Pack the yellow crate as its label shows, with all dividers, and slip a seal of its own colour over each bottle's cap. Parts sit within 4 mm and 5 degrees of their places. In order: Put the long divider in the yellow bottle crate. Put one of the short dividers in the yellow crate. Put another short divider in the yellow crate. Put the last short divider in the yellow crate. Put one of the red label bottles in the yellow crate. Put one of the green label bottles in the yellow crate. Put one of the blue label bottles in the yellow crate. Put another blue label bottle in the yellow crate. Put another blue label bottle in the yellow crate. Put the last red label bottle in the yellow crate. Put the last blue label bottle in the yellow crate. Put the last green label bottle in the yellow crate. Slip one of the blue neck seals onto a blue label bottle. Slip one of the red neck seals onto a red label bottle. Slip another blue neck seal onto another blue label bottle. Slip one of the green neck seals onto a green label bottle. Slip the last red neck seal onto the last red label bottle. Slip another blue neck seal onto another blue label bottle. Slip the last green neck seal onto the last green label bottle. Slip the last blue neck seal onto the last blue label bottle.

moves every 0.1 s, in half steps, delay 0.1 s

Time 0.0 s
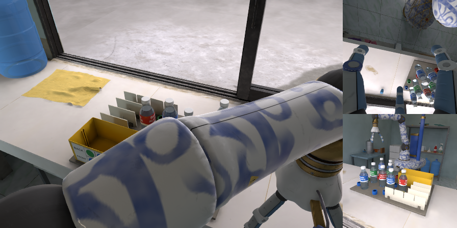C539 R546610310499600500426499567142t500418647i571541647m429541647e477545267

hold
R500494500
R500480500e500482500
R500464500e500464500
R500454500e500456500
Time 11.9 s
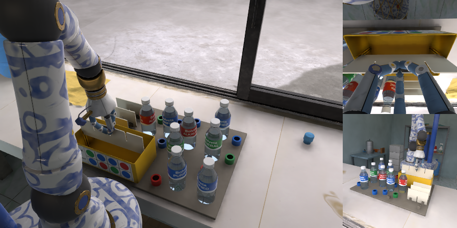C539 R442652414503600504445499583000t500492645i506502646m492504647e447534353

R500556500
R500552500
R501540498
R501528498
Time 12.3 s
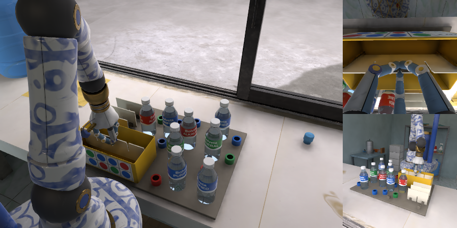C539 R442664413503600503445499583000t500492645i506502646m492504646e449538362

R500514500
hold
hold
R500502500t500510495i486495492m516491490
Rt500503498i495498497m506497497
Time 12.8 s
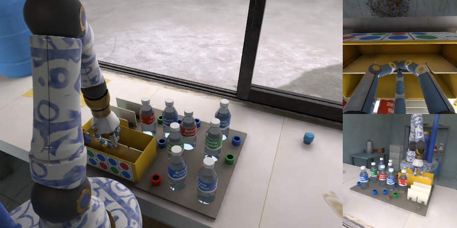C539 R442667413503600504445499583001t500491646i506502646m491505647e449538364

Rt500499500i501500500m499500500
R500500500t500499500i501501500m499500500
Rt500498500i502501500m499501500
R500494500t500498500i502502500m499501500
R500476500t500494500i506504500m496503499
R501456502t500488500i511508500m490506499
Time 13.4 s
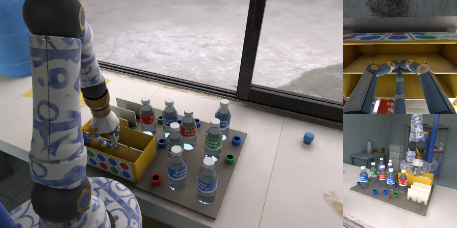C539 R442665413503600504445499583008t500488646i509504646m489506647e449537362

R498444512m491505500
R493444525t500494501i507505501
R486460554498500501500t500498501m498501501
R480478582497500503500
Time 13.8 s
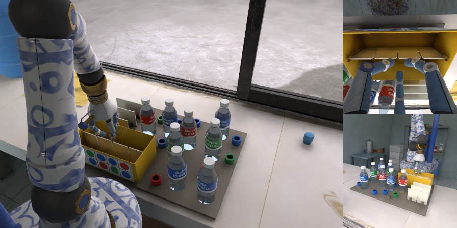C539 R441654417503600504445499583028t500478646i519510646m480511647e448535357

R475492597497500503500
R473498598497498503500
R473502596
R477510591499500502500
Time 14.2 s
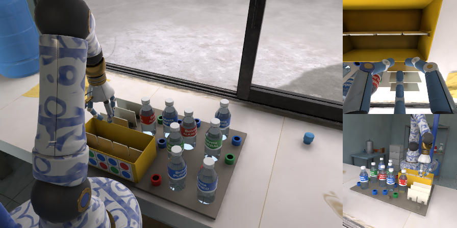C539 R436653438501600500444500583029t500478647i519511647m480511647e450542370

R481516570499500502500
R488518547
R494512521
R498504506
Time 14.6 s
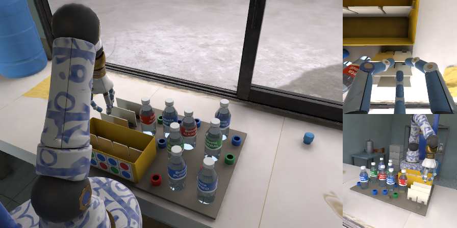C539 R432656451500600499444501583029t500478647i519511647m480511647e450552384

hold
hold
R502518501t500503500i497499500m504498500
R502536501t500505500i495498500m506497500
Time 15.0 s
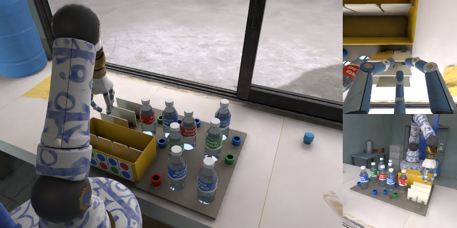C539 R432657452500600500444500583029t500478647i519511647m480511647e449551384

R500542500t500505500
R498540499t500505500i495497500m506497499
R499526498t500505500i495497500m506497499
R501512498t500505500m505497500
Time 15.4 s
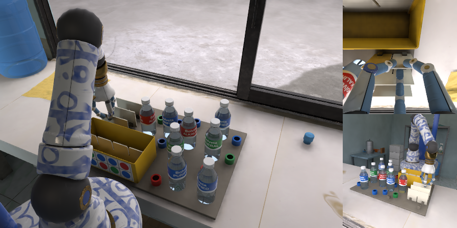C539 R432665452500600500444500583016t500484647i514508647m487508647e450555388

Rt500505500i495497500m504497500
R500500500t500505500i495497500m504497500
Rt500505500i495497500m501499500
Rt500500499i494497499
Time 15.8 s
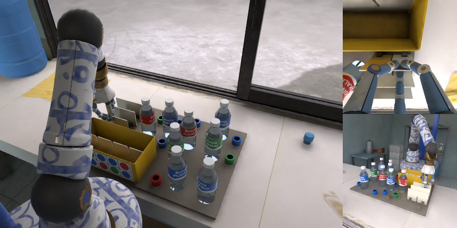C539 R432666452500600500444500583005t500490647i509505648m490505648e450555388

Rt500503498i495498497m506497497
Rt500507496i491495494m512493493
Rt500512494i486492490m517491490
Rt500512494i485492490m517491489
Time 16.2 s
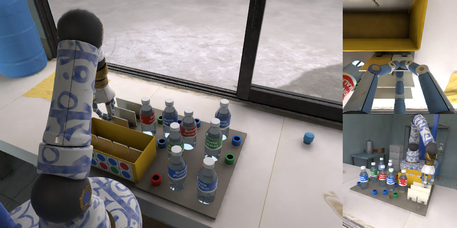C539 R432666452500600500444500583001t500492646i507503646m491505647e450555388

hold
R500496500i486494491m516490489
R500490500
R500476500
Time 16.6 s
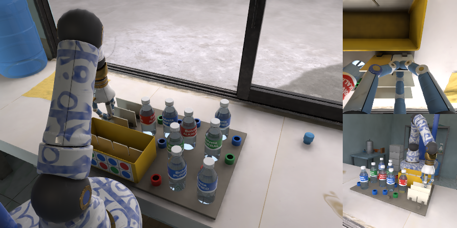C539 R432666452500600500444500583000t500492646i506502646m492505647e450555388

R502458499
R508434488
R516416474
R532418457
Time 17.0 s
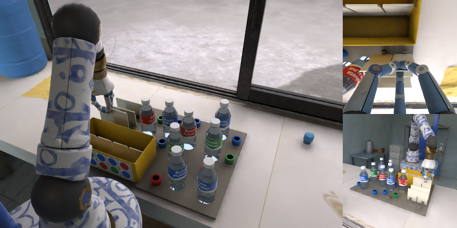C539 R433654450500600500444500583000t500492646i506502646m492505647e450551383

R539428445
R541446441
R539460445498504499500
R531474459498516501500i486495492m516490490
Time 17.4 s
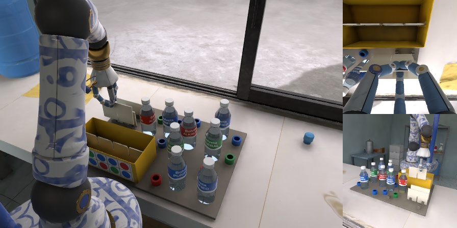C539 R442639437500600501445499584000t500492646i506502646m492505647e451539365

R521484471498526501500
R517488478500532500500
R515490479500534500500
R514490481498534499500
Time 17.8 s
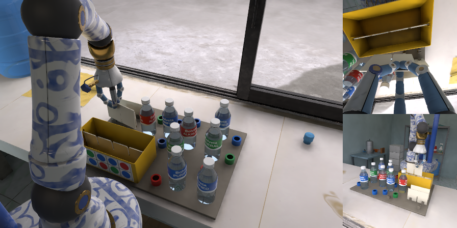C539 R446637432499600501462499593000t500492646i506503646m491505647e450537360

R513492483498534499500
R512494483500536500500
R512494481500534500500
R514492481500534500500
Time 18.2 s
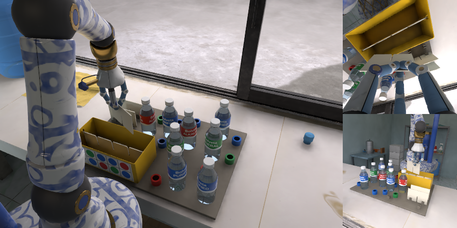C539 R449635428499600500488500599000t500492646i506503646m491505647e449535356

R513494483498534499500
R512496483498536499500i486496492m516489489
R512496483500536500500
R513494483500534500500
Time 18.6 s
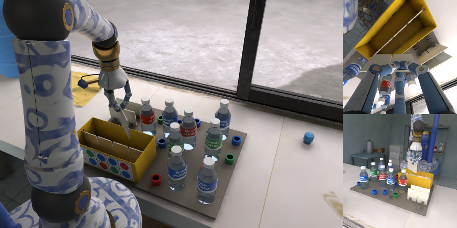C539 R452634424500600500517500598000t500492646i506503646m491505647e447534352

R514496481500534500500
R514498481500536500500
R513498483500536500500
R512498481500534500500
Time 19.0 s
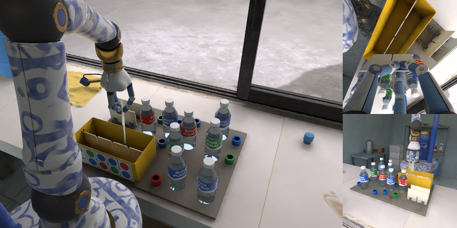C539 R455633420500600500543500590000t500492646i506503646m491505647e447533348

R514500481500534500500
R514502481500534500500
R514504481500534500500
R512506481500534500500
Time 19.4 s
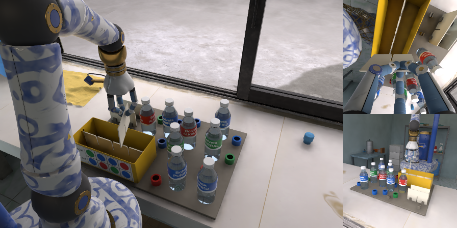C539 R458634416500600500565500576000t500492646i506503646m491505647e446532345

R512510483500534500500
R510514488500532500500
R507516492498528499500i486497492
R503510497500516500500
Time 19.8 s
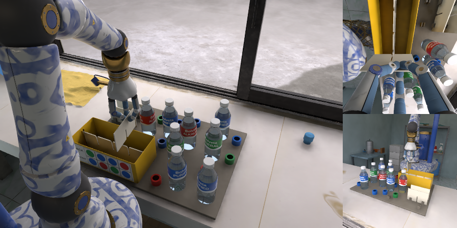C539 R460636413500600500580500560000t500492646i506503646m491505647e446532344

R500504500500506500500
hold
hold
R495506494505500491500
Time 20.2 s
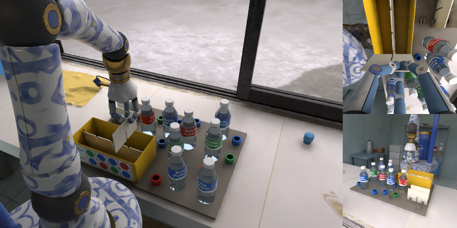C539 R460637413500600500583500556000t500492646i506503646m491505647e446532345

R491512489509500484500
R493514489508500488500
R497516495
R500516500498500501500
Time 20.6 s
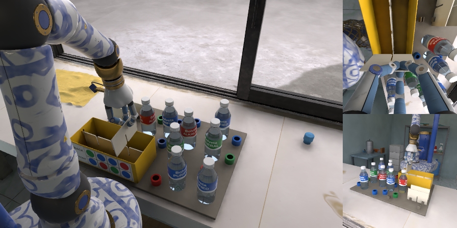C539 R459641411508600504583491556000t500492646i506503646m491505647e444531342

R501512502493500504500
R503510505491500503500
R504510507491500503500
R504512507493500504500
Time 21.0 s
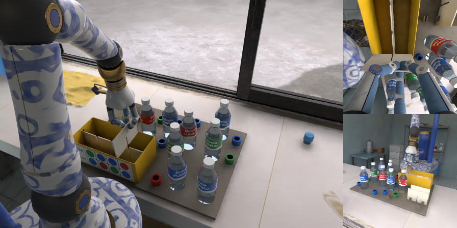C539 R459643412506600499583496556000t500492646i506503646m491505647e446532346

R503518505i486498492
R501530502
R500540500
R500550500i487492491m517490490
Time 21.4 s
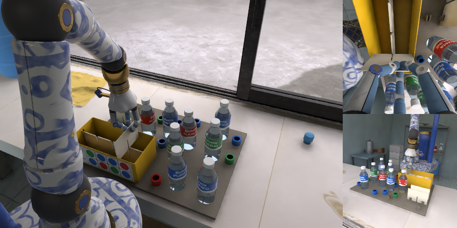C539 R459648413504600497583498556000t500493646i506503646m491505647e448534352

R500554500
R500554500
R501550498
R501538498
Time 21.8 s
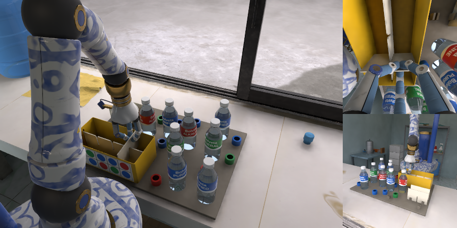C539 R460661413504600496583499556000t500492646i506502646m492505647e451537361

R500526500i486494491m516490489
R498514499
R500504500
hold
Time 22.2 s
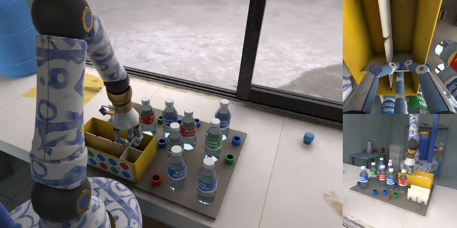C539 R459665413504600497583498556000t500492646i506502646m492505647e452539364

hold
R500498500t500508496i489496494m512492493
R500496500t500503499i496499498m504497498
R500494500t500499500i501500500m499500500
R500492500t500499500i501501500m499501500
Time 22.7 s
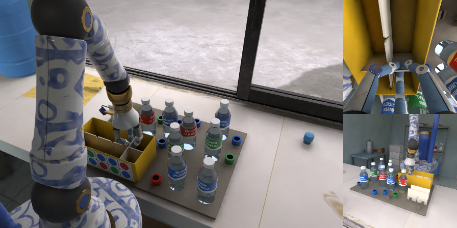C539 R459665413504600497583498556001t500492646i507502646m491505647e452539364

R500488500t500498499i502501499m499501499
R500486500t500498499m499501499
R500480500t500494500i505504500m496503499
R500470500499498502500t500488501i510507501m491505499
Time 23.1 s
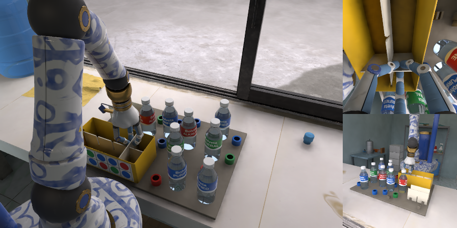C539 R459662413504600497583498556006t500489645i509503645m489507647e451537361

R499454504499492502500i510507501
R495444509500484500500m494503500
R489454524500476500500
R485468537499468502500
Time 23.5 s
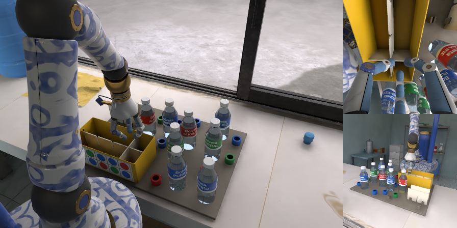C539 R459653414504600497579499561027t500478647i518510646m481511646e450535356

R482482545498464501500
R482488545499464502500
R482490547499464502500
R482494545500464500500
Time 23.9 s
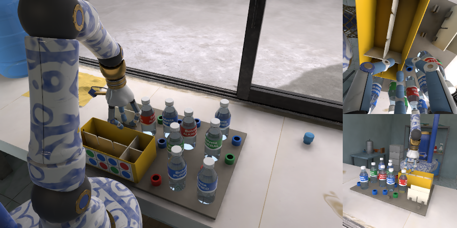C539 R455648424503600498558500581029t500478647i519511646m481511646e450537361

R480496544502464501500
R481496542501464502500
R483498543501462502500
R483500543499462502500
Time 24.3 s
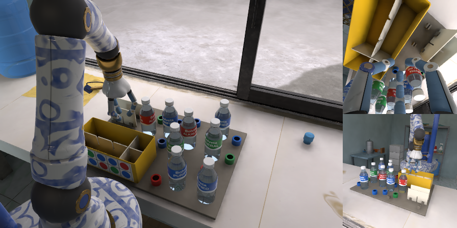C539 R451647432503600498537500593029t500478647i519511646m481511646e452539365

R484502541500464500500
R484502541502464501500
R484502541501464502500
R482504540501464502500
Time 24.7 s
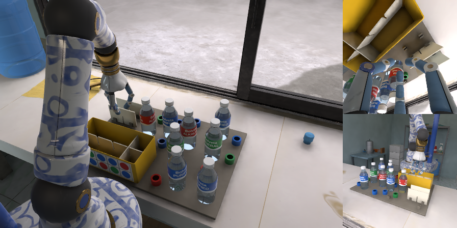C539 R447647443502600499506501600029t500478647i519511646m481511646e454544374

R483508543500464500500
R483508543500464500500
R482510545501464502500
R481512542501464502500e512532535
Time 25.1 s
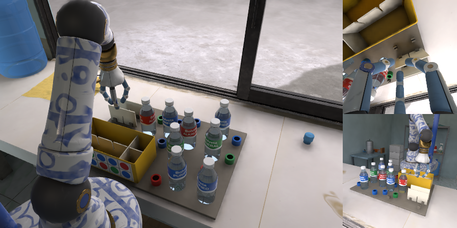C539 R443649452501600499478501598029t500478647i519511646m481511646e455551382

R480516544501464502500
R483522543501464502500
R486528533502468501500
R489530524500472500500
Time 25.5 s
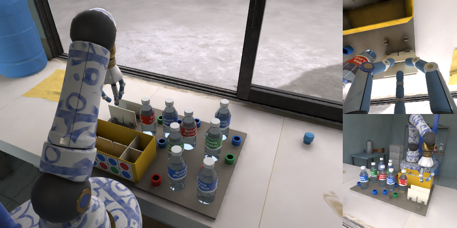C539 R439652461499600500456500590029t500478647i519511646m481511646e457557388

R494518513500482500500
R499506504
hold
hold
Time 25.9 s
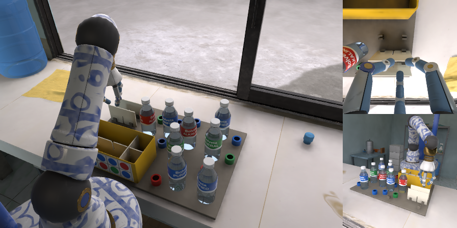C539 R438656464500600499443500583029t500478647i519511646m481511646e457561392

R502516501t500503500i498499500m502499500
R500534500t500505500i496498500m504497500
R500542500t500505500
R501540498t500505500i496498500m504497500
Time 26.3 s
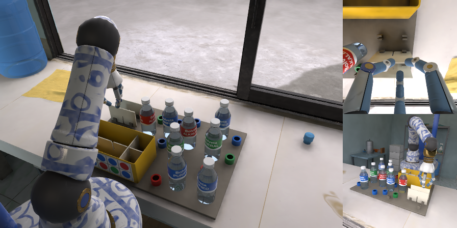C539 R438660464500600500444500583025t500480647i518510646m482511647e457562393

R500526500t500505500i496498500m504498500
R500512500t500505500i496498500m504498500
R500504500t500505500i496498500m504498500
Rt500505500i496498500m504497500
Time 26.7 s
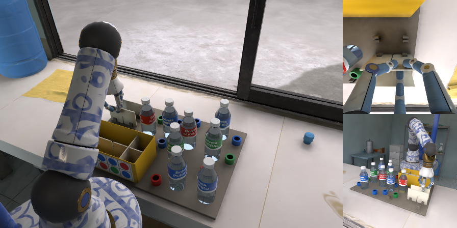C539 R438666464500600500444500583014t500487647i514508646m486508647e457565395

Rt500505500i496498500m505497500
Rt500505500i496498500m505497500
Rt500500499i496497500m500500499
Rt500499499i495497500m500500499
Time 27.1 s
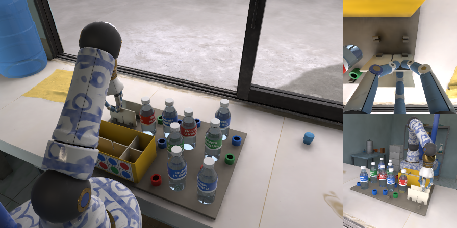C539 R438666464500600500444500583005t500491647i510506647m490506648e457565395

Ri495497500
Rt500505498i496498497m507496497
Rt500510496i491496493m513493494
R500496500t500513494i487493490m517490490
